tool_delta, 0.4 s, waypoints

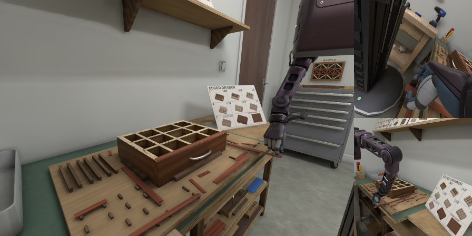R 388 279 557, 12 99 -12, -70 0 -72, 17, tips 14 18 90, 14 60 92, 5 37 62, -9 34 56, -18 33 50. Base. Camera 322, 0 25 97, 100 0 0

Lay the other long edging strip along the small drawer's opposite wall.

R350506471500500497501t499500500i500500500m500500500r500500500l500500500 B500500500
